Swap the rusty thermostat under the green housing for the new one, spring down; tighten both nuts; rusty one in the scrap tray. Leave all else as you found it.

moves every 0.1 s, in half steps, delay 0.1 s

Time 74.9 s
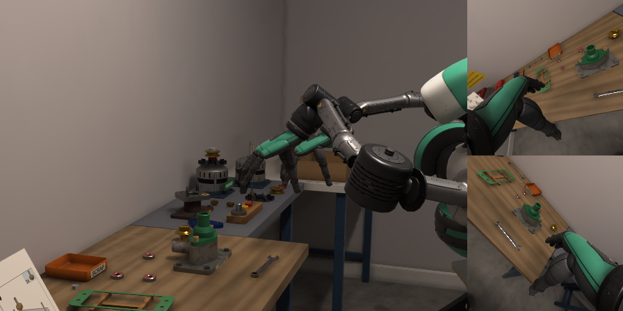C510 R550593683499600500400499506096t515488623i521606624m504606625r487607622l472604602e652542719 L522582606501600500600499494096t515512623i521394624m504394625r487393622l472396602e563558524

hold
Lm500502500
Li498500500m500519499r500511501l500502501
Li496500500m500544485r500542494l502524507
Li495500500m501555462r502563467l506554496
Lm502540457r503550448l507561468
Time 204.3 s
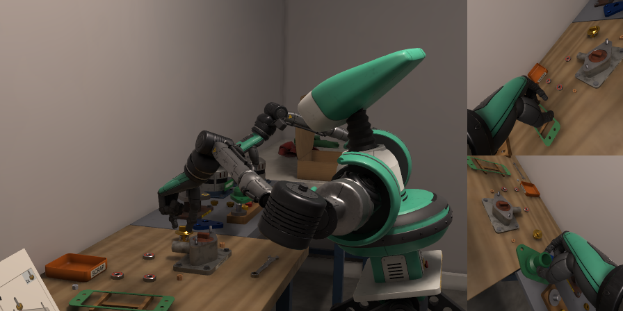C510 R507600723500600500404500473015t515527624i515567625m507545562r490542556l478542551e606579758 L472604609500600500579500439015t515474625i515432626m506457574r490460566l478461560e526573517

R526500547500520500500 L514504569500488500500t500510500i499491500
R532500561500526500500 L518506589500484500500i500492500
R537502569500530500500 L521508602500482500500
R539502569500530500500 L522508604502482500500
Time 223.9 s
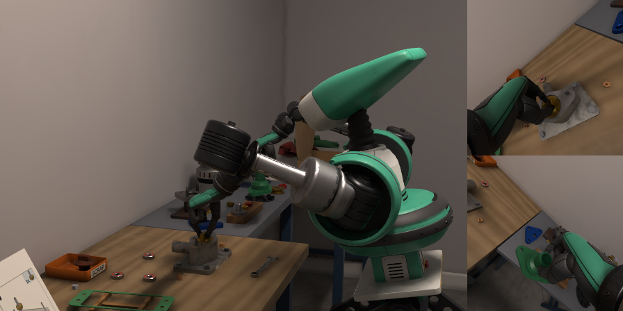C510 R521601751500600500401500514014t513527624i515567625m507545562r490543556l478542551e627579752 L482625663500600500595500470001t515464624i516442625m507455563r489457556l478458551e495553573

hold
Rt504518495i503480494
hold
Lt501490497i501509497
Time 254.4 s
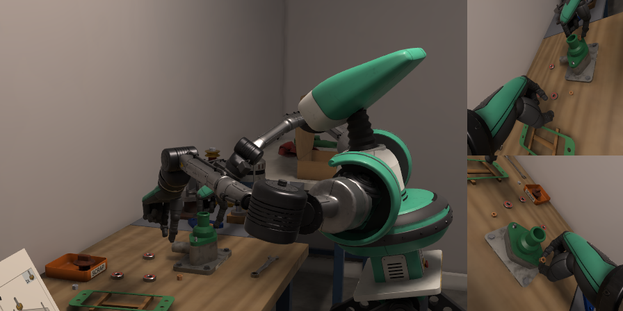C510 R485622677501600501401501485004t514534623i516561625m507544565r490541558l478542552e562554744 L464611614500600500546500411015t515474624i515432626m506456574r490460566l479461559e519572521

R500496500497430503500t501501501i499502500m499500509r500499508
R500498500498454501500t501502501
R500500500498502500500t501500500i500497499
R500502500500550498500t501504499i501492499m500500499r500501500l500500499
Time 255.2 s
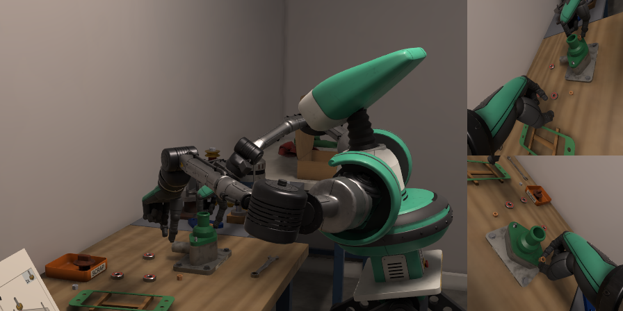C510 R485622677501600500400501501001t515536623i516560625m506544571r491540563l479539556e563557745 L464611614500600500546500411015t515474624i515432626m506456574r490460566l479461559e519572521

R500500500502610499500m500500497l500500498
R500500502502612499500t503510497i502490497m500500497r500500497l500500498
R501500502503612497500i501491497m500500497l500500498e433472412
R501500502505612497500t503512496i501492497m500500497r500501497l500501498
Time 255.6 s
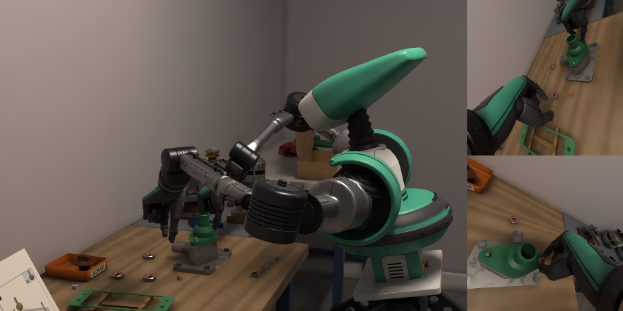C510 R485622677500600499431501572001t514534624i517557625m506544567r491540560l479539554e549552732 L464611614500600500546500411015t515474624i515432626m506456574r490460566l479461559e519572522

R500500502505604497500t502509497i500495498r500500499
R500500502502576499500t501503499i501499500m500500501r500500501l500500501
R499500504500536498500t501500500i500501500m500500502
R499500504500474500500t501499500i500502500
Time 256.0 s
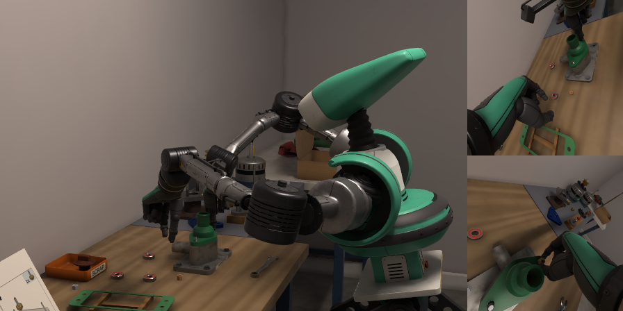C510 R486622677500600500486500599003t513533624i516557624m506544566r491540559l479540553e539551718 L464611614500600500546500411015t515474624i515432626m506456574r490460566l479461559e519572521

R500500502500420500500i500502500
R502498500500394500500e551490562
R502500499498390501500
R500498498498388501500e570506577
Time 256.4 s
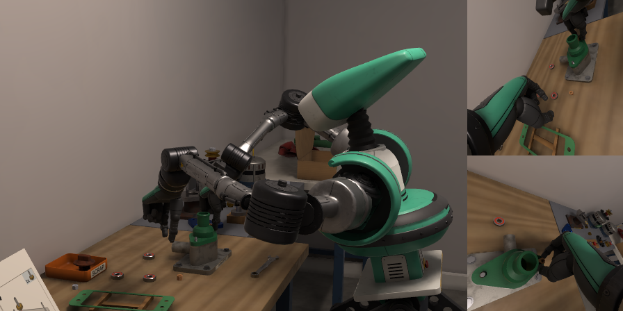C510 R485622677501600500436500577006t514531624i517559624m506544567r491540559l479540554e545549725 L464611614500600500546500411015t515474624i515432626m506456574r490460566l479461559e519572521

R500498498498388501500
R502498499498388501500
R502498499497392503500
R500498498497400503500e553534546
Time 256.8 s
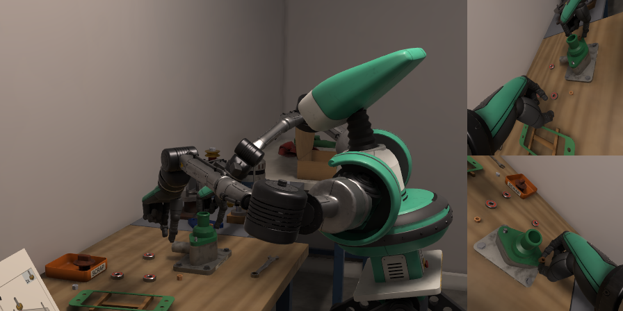C510 R485622677501600501400501507006t514532624i516561625m506544567r491540559l479540554e559553741 L464611614500600500546500411015t515474624i515432626m506456574r490460566l479461559e519572521

R500498498497406503500
R498496500497424503500
R500496500498448501500i500497499
R500498500500470502500i500497499
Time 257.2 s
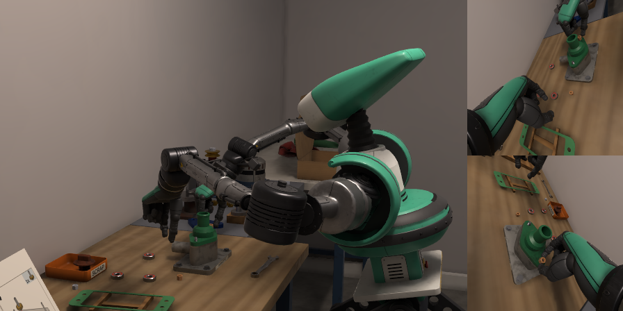C510 R485622677500600501414500449006t514532624i516561625m506544567r491540559l479540554e566560748 L464611614500600500546500411015t515474624i515432626m506456574r490460566l479461559e519573521

Ri500497499
hold
R502500500498500500500i500497500
hold
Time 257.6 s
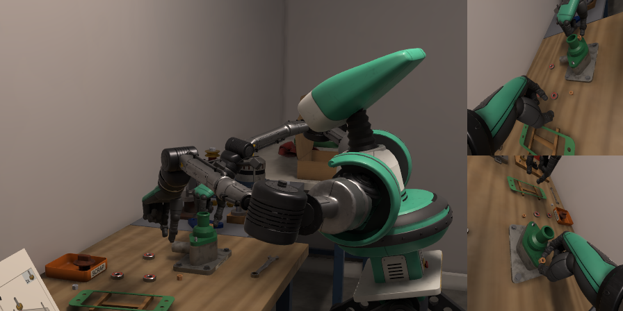C510 R485622677499600500419500442005t514532624i516560625m506544567r491540559l479540554e566562749 L464611614500600500546500411015t515474624i515432626m506456574r490460566l479461559e519573521

hold
R500500500500508498500i500497499
R500500500500522498500e499480494
R502500500500540498500
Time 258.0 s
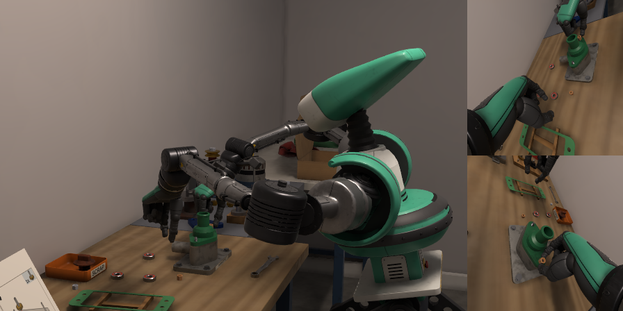C510 R485622677500600500417500445005t514532624i516560625m506544567r491540559l479540554e566562749 L464611614500600500546500411015t515474624i515432626m506456574r490460566l479461559e519573521

R502500500502556499500
R501502502502564499500
R501502502500568498500t502499501i500499500m500499503r500500502l500499502
R502500500500560500500t501503501i499501500m500499507r499500507l500499506
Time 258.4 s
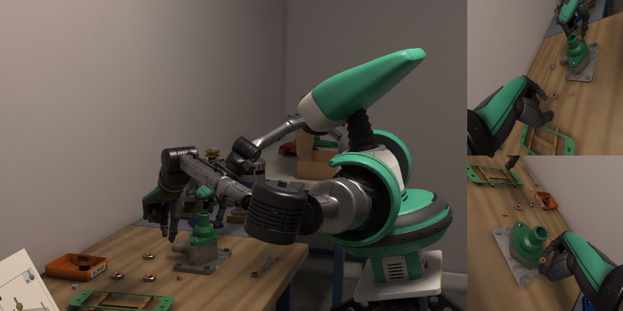C510 R485622677501600500402501483005t514532624i516561625m506544567r491540560l479540554e565556746 L464611614500600500546500411015t515474624i515432626m506456574r490460566l479461559e519573521

R502498499502546500500t501500500m500500507
R500500498502550499500t501504499i501496499m500501503r500500503l500500503
R500502500500568498500t501509497i502490497m500501498r500501498l501501498
R500500500500580498500t501512496i502487496m500500497r500500497e448472444
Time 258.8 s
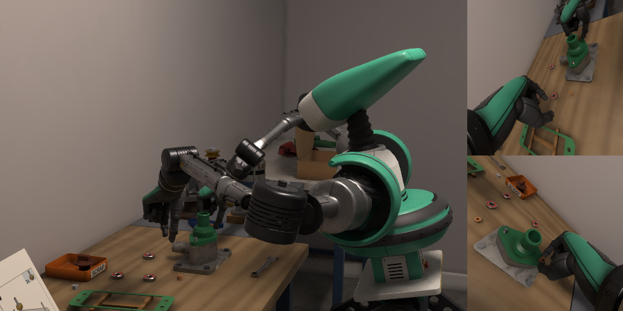C510 R485622677500600500403500523003t515534624i516560625m506544573r490540566l478539559e559553741 L464611614500600500546500411015t515474624i515432626m506456574r490460566l479461559e519573522

R500500500502586499500m500500497r500500497
R500500500502586499500m500500497r500500497l501500498
R500500502502586499500m500500497r500500497l500500498
R500500502500586498500m500500497r500500497l500500498
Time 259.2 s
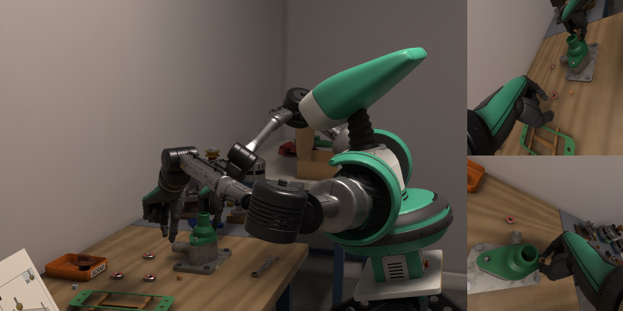C510 R485622677500600500434500575001t514535624i516558624m507544569r490541562l479540556e548548729 L464611614500600500546500411015t515474624i515432626m506456574r490460566l479461559e519572521

R500500502500586498500i501492498l500500498
R500500502502574500500t502506499i501497499l501500500e468506455
R500500502502552500500t501500500i500501500m500500502r500500501l500500501
R500500502500502500500t501500500i500502500m500500502
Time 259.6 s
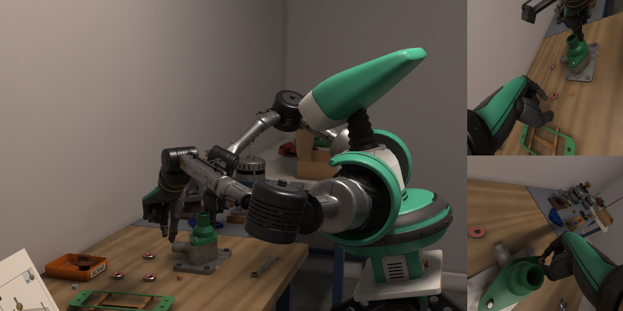C510 R486622677500600500485500599003t513533624i516557624m507544567r490540560l479540554e539550718 L464611614500600500546500411015t515474624i515432626m506456574r490460566l479461559e519572521

R500500502498442500500t501500500l500500501
R500500502498402500500
R502500500498390501500e559494572
R502500500498388501500t500501499
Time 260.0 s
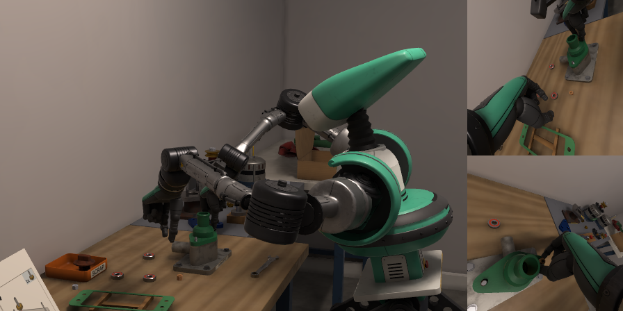C510 R485622677501600500444501583005t515531624i516559624m507544569r490540561l479540555e543549723 L464611614500600500546500411015t515474624i515432626m506456574r490460566l479461559e519572521

R500500498498388501500
R500498498498388501500e572526575
R501498496497390503500
R501498496497396503500
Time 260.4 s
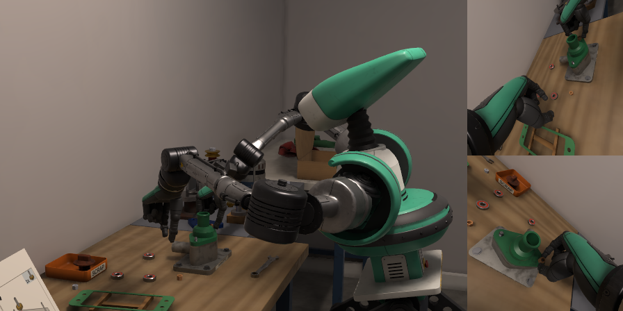C510 R485622677501600501401501517005t515532623i516560625m507544569r490540561l479540555e557552739 L464611614500600500546500411015t515474624i515432626m506456574r490460566l479461559e519572521

R500498498497404503500
R500498500497416503500t500501501i499502500m499499505r500500505l500499504
R500498500498436501500t500502501e513520513
R500498500498466501500t500503501m500500504
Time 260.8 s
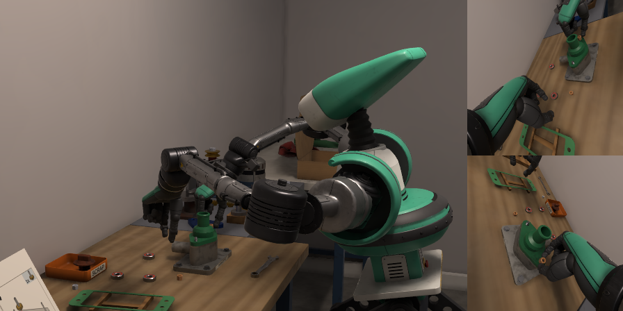C510 R485622677500600501412501453005t515533624i516562625m506543572r490540564l479539558e566559748 L464611614500600500546500411015t515474624i515432626m506456574r490460566l479461559e519572521

R500500500498518500500t501502499i501497499
R502500500500562498500t501507498i501491498m500500498r500500498l501501499e492482490
R502500500500584498500t502511496i502487497m500500497r500500497l501501497e478484482
R500500500502596499500m500500497
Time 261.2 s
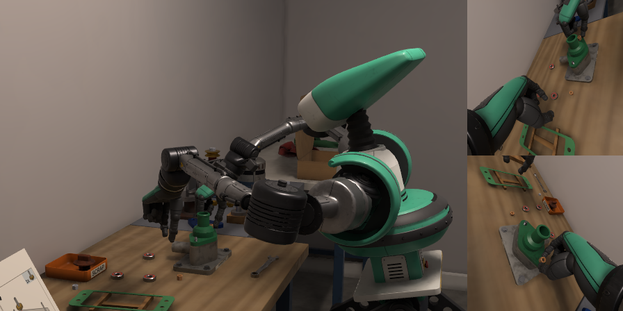C510 R485622677501600500404501471002t514535624i516561625m506543573r490540564l479539559e566558747 L464611614500600500546500411015t515474624i515432626m506456574r490460566l479461559e519573521

R500500500502604499500t502510497i502488496m500500497r500500497l501500497
R500502500502610499500m500500497r500500497
R500502502502612499500m500500497l500500498
R500500502502612499500t502511497m500500497r500500497l500500498e427478419
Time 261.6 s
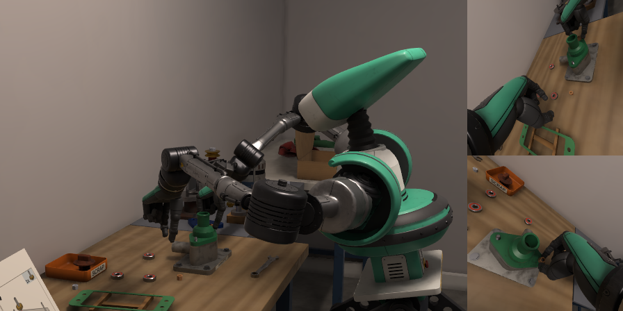C510 R485622677501600499410501545001t514535624i516558624m506544569r490540561l479539555e555553739 L464611614500600500546500411015t515474624i515432626m506456574r490460566l479461559e519572521

R500500500502612499500e435474412
R498500500505612497500t504512496i501493498m500500497r500501497l500501498
R498498500504598499500t503507498i500497499m500500499r500500499l500500499
R496500499502568499500t502501500i500501500m500500501r500500501l500500501e468508455
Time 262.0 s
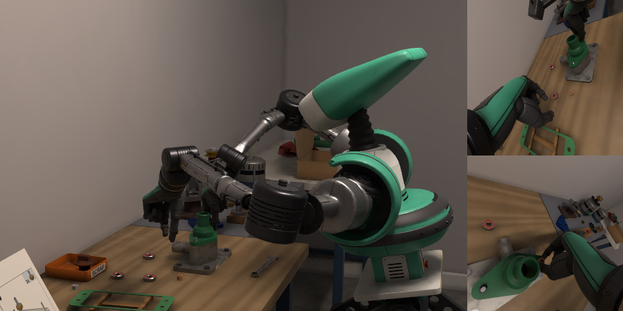C510 R486622677500600499469501595000t511535624i516556624m507544566r491541558l479540553e542550722 L464611614500600500546500411015t515474624i515432626m506456574r490460566l479461559e519572522

R496500501500518500500t502499500i500501500e495484476
R498500501500454500500t503498500i500502500
R500500502500410500500t503499500
R500500500498392501500
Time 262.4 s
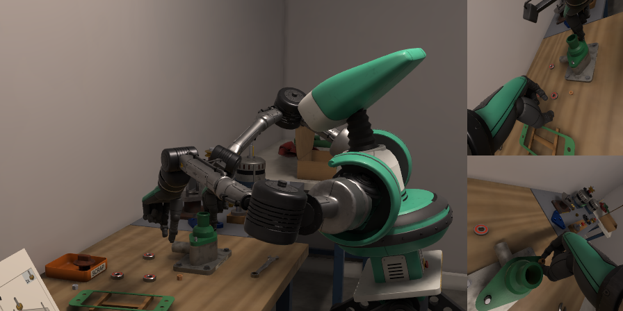C510 R485622677500600500465500594004t511532624i516558624m507544567r491540559l479540554e541548718 L464611614500600500546500411015t515474624i515432626m506456574r490460566l479461559e519573521

R500500500498390501500t501501500
R500500498498390501500t501501500
R500498498498390501500
R502498499498390501500e570532568
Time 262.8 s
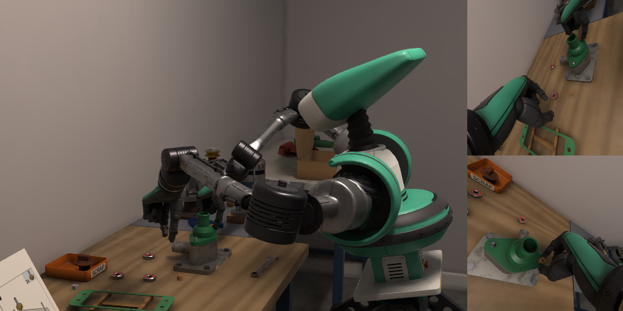C510 R485622677501600500408501540004t513532624i516559624m507544567r491540559l479540554e553550734 L464611614500600500546500411015t515474624i515432626m506456574r490460566l479461559e519573521

R502498499497394503500
R500498498497404503500
R500498498497412503500t502501501i499503501m500500507r499500507l500499506
R498498500498432501500t502502500i500501500e516524518
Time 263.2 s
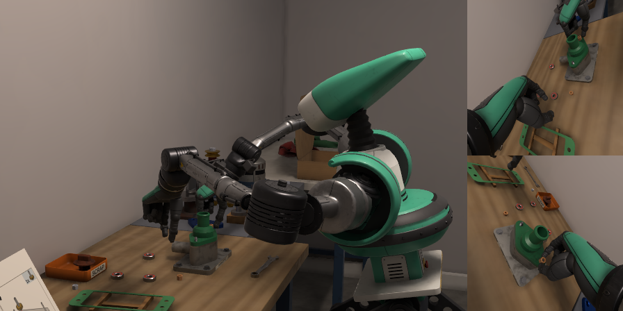C510 R485622677500600501405501467005t513533624i516561625m507544567r491540559l479540554e565557746 L464611614500600500546500411015t515474624i515432626m506456574r490460566l479461559e519573521

R498498501498458501500t502507498i501495499m500500504r500500504l500500503
R500500500498508500500t501511496i501489497m500500497r500500497l501501498
R502502500500554498500t501512496i501489497m500500497r500500497
R502502500500582498500m500500497r500500497l501501497e481480483
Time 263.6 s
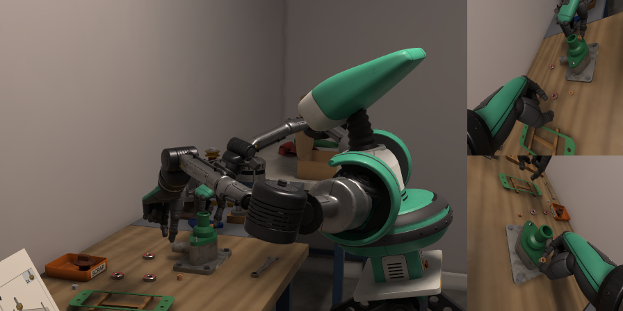C510 R485622677500600500411500454001t515536623i516560625m507544571r490540563l479540557e566560748 L464611614500600500546500411015t515474624i515432626m506456574r490460566l479461559e519572521

R500502500500596498500m500500497r500500497
R500502502500604498500l500500498
R500502502502608499500m500500497r500500497l500500498
R500502502503610497500
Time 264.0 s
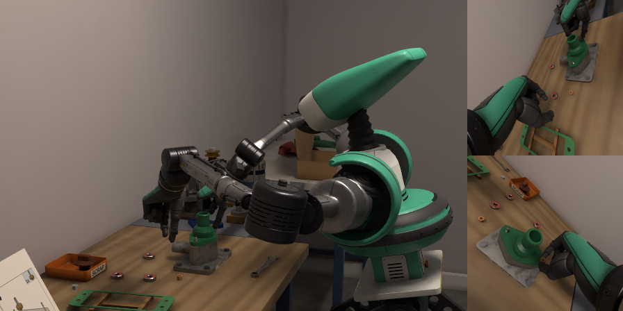C510 R485622677500600499402500522000t515536623i516559625m507544568r490540560l479540555e560555742 L464611614500600500546500411015t515474624i515432626m506456574r490460566l479461559e519572521

R499502504503610497500m500500497r500501497l500501498
R499502504502612499500e434476414
R499502504502612499500m500500497l500501498
R499500504502602499500t501508498i501496499m500500499l500500499
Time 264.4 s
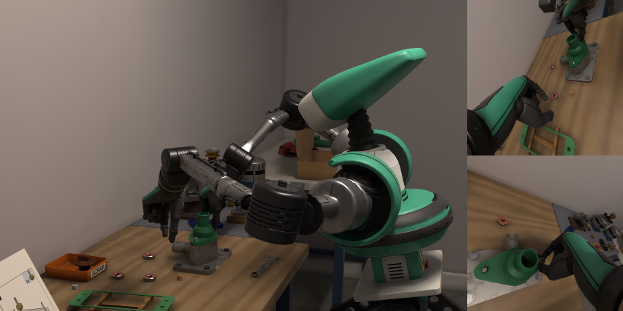C510 R485622677500600500448500586001t515534624i516557624m507544565r490541557l478541552e545550727 L464611614500600500546500411015t515474624i515432626m506456574r490460566l479461559e519572521

R499502504500574498500t501503499i500499500m500500501r500500501l500500501
R499502504500530498500t501500500i500502500
R501502504499466498500
R500502502498416500500t502501500e540482547
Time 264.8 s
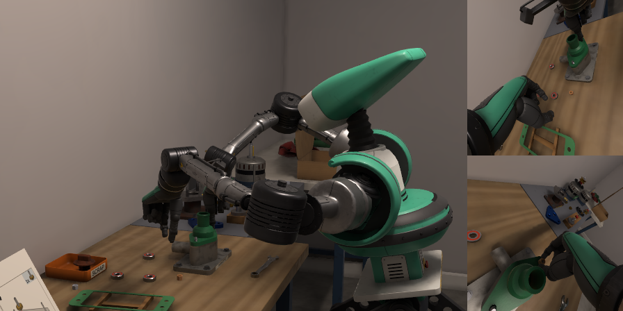C510 R485622677500600500487500599004t513532624i516558624m507544565r490541558l478541553e538551717 L464611614500600500546500411015t515474624i515432626m506456574r490460566l479461559e519572521

R502502500498394501500
R502500499498388501500t500502499
R502500499498386500500t499503499
R500500500498386500500e573524579
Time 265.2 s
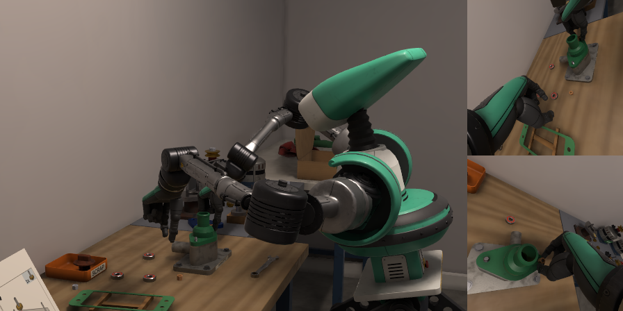C510 R485622677500600500421500562005t516532624i516560624m507544565r490541558l478541553e548549729 L464611614500600500546500411015t515474624i515432626m506456574r490460566l479461559e519572521

R500500498498388501500t499502499
R501498496495390503500
R500498498495398503500i500499500
R500498498497408503500i500498500e538528532
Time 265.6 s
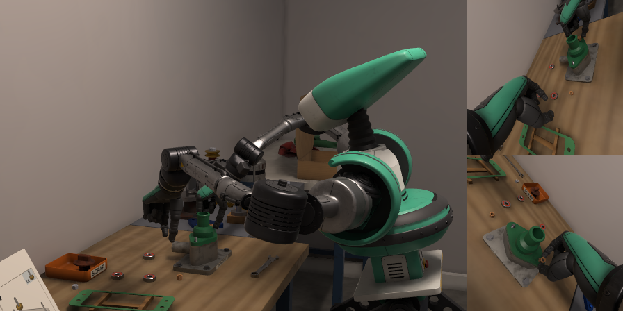C510 R485622677501600501401501487004t515534623i516561625m507544565r490541558l478541553e562555744 L464611614500600500546500411015t515474624i515432626m506456574r490460566l479461559e519572521

R499498498497426503500i500497500
R498498500498450501500t500500501i500496499
R500498500498472501500i500496499
hold
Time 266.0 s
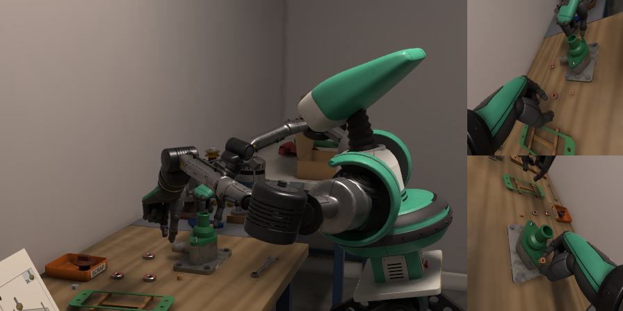C510 R485622677500600501416501446004t514533624i516560625m507544565r490541558l478541553e566561748 L464611614500600500546500411015t515474624i515432626m506456574r490460566l479461559e519573521

Ri500497499
hold
R500498500500500500500t501501500i499500500m499500506r500499504l501498504
Rt501504499i500498500m499500509r500499508l501498506
Rt501509497i501494498m500500505r500500505l501499504
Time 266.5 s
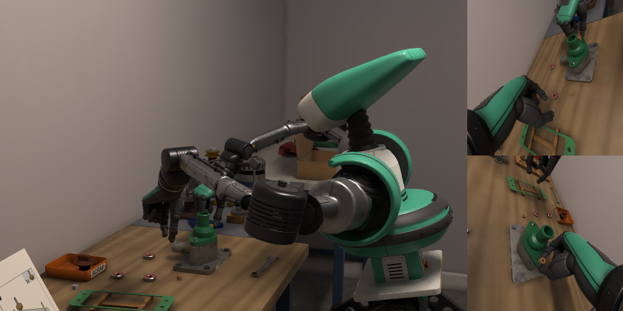C510 R485622677500600500419500442004t515533624i516560625m506543569r490540561l479540555e566562749 L464611614500600500546500411015t515474624i515432626m506456574r490460566l479461559e519573521

R502500500500524500500t501510497i501491497m500500498r500501499l500501498
R502500500500558498500t501505499i501496499m500500497r500500497l501500497
R502500500500580498500t500503499m500500497r500500497l500500498e485480486
R502500500502592499500t501504499i501495499m500500497r500500497l500501498
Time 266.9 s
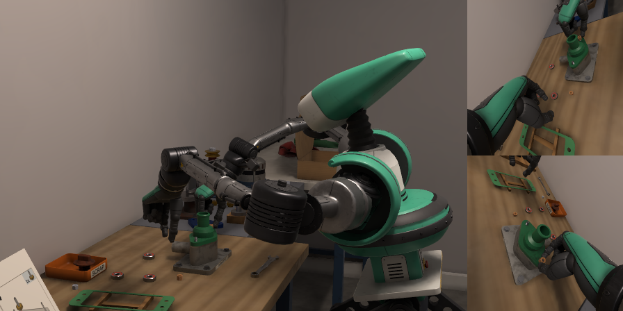C510 R485622677501600500406501465002t515535624i516560625m506544570r491540562l479540555e566559748 L464611614500600500546500411015t515474624i515432626m506456574r490460566l479461559e519573521

R500502500502602499500t501506499i501493498m500500497l500501498
R500502502502608499500t501507498i501491497m500500497r500501497l500501498
R500502502500610498500t500509498i501491497m500500497l500501498
R500502502502610499500t500510497i501490497r499501498e428474423
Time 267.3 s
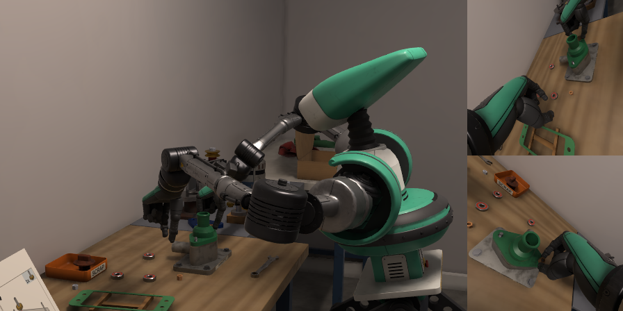C510 R485622677500600500407500537002t515535624i516559625m507544566r491541558l479541553e557554740 L464611614500600500546500411015t515474624i515432626m506456574r490460566l479461559e519572521

R501502502503610497500t500512496i501491497m500501498l500501498e432476416
R501502502503612497500t501512496m500501498r499501499
R500500502502606499500t501510497i501494498r500501499e447502430
R500500502500580498500t500504499i500498499m500499500r501500500l500500501
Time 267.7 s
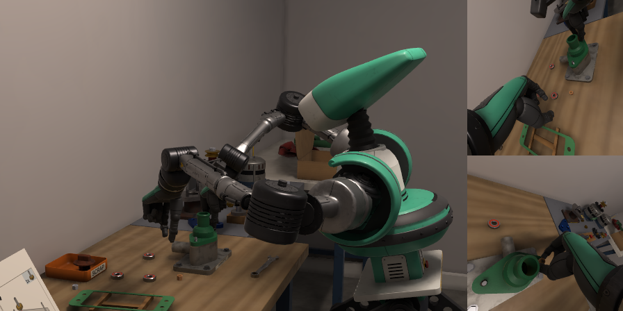C510 R485622677500600500462500593002t514534624i516557624m507545563r490542557l478542551e543551724 L464611614500600500546500411015t515474624i515432626m506456574r490460566l479461559e519572521

R500500502500542498500t501500500i500501500m500499501r500499501e485492468
R500502502500478500500t501499500i500502500e513474497
R500502502498422500500t501499500i500502500m500500501
R501502502498396500500i500502500
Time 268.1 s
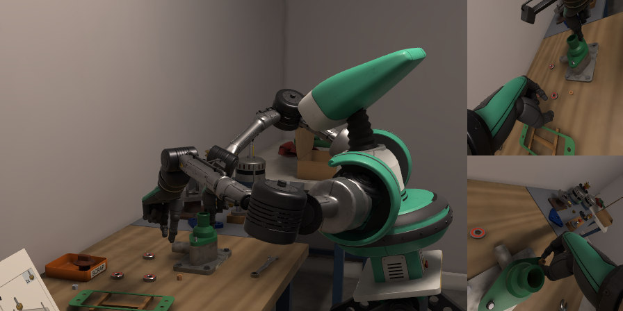C510 R485622677500600500472500596005t514532625i516559624m507544564r490541557l478542552e540549717 L464611614500600500546500411015t515474624i515432626m506456574r490460566l479461559e519572522

R502500500498390501500i500501500
R502500499498388501500
R502500499498388501500
R502500499498388501500
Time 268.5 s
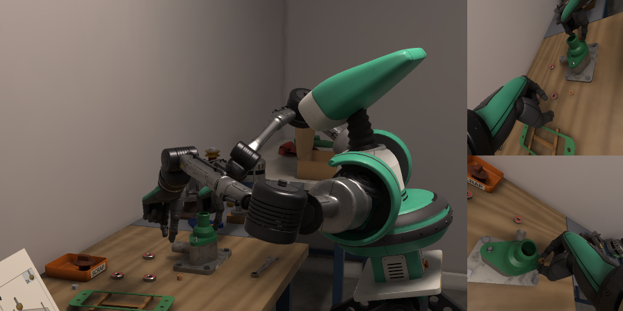C510 R485622677501600500418500557006t515531625i516560624m507544564r490541558l478542552e551549732 L464611614500600500546500411015t515474624i515432626m506456574r490460566l479461559e519572521

R501498496497390503500e567536564
R501498496497396503500i500498500
R499498498497406503500i500498500
R498498500495422503500t501502499i500501500m500500510r500499509l501497508
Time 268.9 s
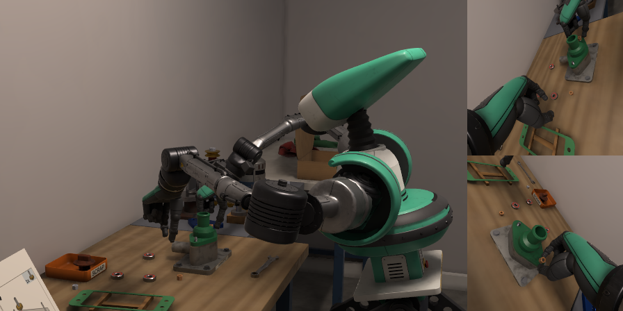C510 R485622677501600501402501482007t515531625i516561625m507544564r490541558l478542552e564556745 L464611614500600500546500411015t515474624i515432626m506456574r490460566l479461559e519572521

R498498500498444501500t501507498i500497499m500500509r500499507l501497507
R500498500498486501500t501511497i501493498m500500504r500500503l501499503
R502500500500538500500t501513497i501490497m500500497r500500497l501501497
R502500500500572498500r500500497l501501497e489478487
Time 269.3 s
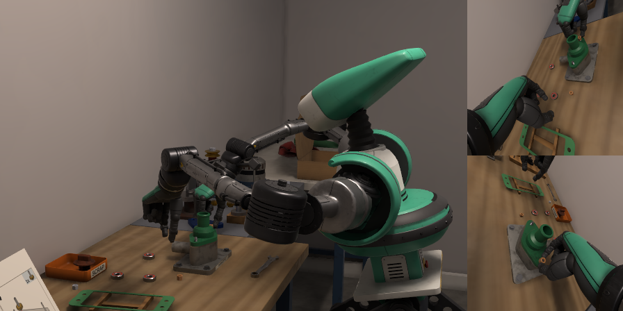C510 R485622677500600500413500450002t515535624i516560625m507544572r490540564l479539558e566561748 L464611614500600500546500411015t515474624i515432626m506456574r490460566l479461559e519572521

R500500500500590498500i501490497m500500497r500500497l501500498
R500500500500600498500i502489497m500500497r500500497l500500498
R500502502502606499500m500500497l500500498
R500502502502610499500m500500497r500501497l500500498
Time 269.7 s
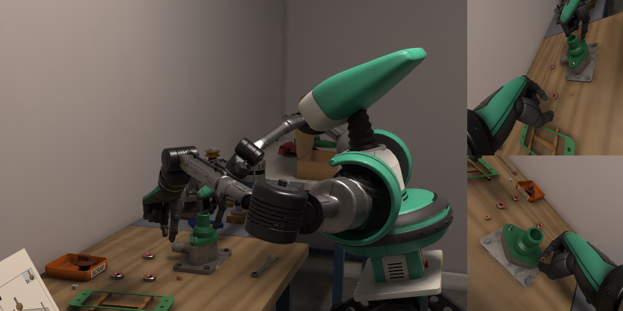C510 R485622677501600499401501514001t515536624i516560625m507544567r490540560l479540554e561556743 L464611614500600500546500411015t515474624i515432626m506456574r490460566l479461559e519572521

R500502502502612499500
R500502502503612497500t501512496i501491497m500500497r500501498l500501498e430478417
R499502504503610497500e438480415
R499502504503608497500t501511497i501493498m500501499r500501499
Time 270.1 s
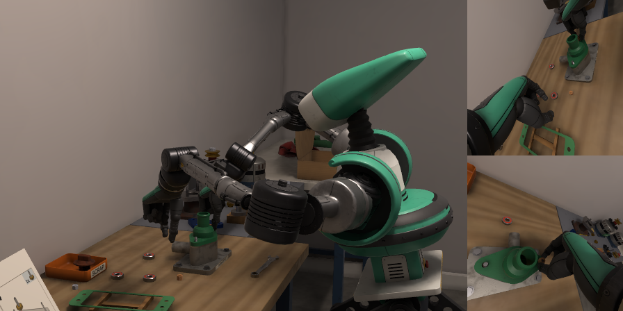C510 R485622677500600499441501581002t515535624i516558624m507544564r490541557l478541552e547551729 L464611614500600500546500411015t515474624i515432626m506456574r490460566l479461559e519572521

R499500504502586499500t500505499i500498499m500500501l500500501
R499502504502554499500t500501500i500501500r500500501l500499501e478498462
R499502504500492498500t501500500i500502500e509474490
R501502502498432500500t502500499i500503500
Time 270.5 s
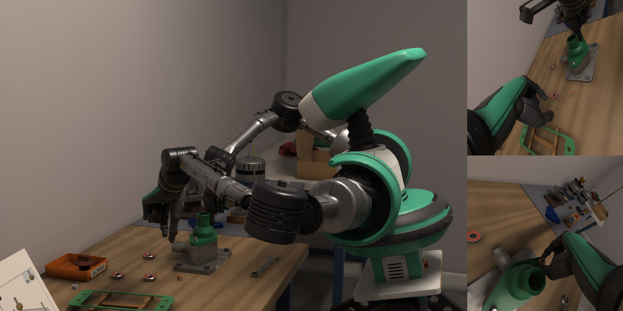C510 R485622677499600500488500599004t513532625i516558624m507544564r490541557l478540552e539550716 L464611614500600500546500411015t515474624i515432626m506456574r490460566l479461559e519572521

R502502500498398500500i500502500
R502502500498390500500i500500501
R502500500498388501500i500499500
R502500499498388501500t499501500i500499500
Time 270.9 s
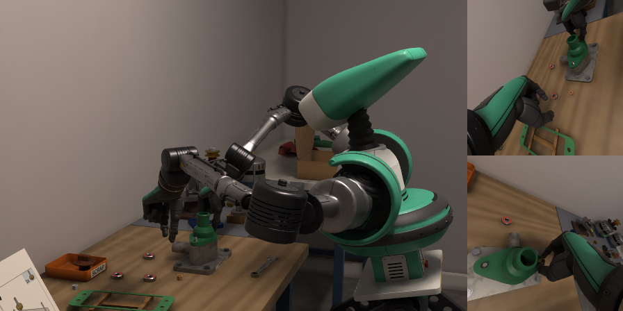C510 R485622677500600500427500568006t516531624i516561625m507544565r490541558l478540552e547547726 L464611614500600500546500411015t515474624i515432626m506456574r490460566l479461559e519572521

R500500498498386501500
R500500498498388501500
R502498499497394503500
R501496496497402503500i501496499
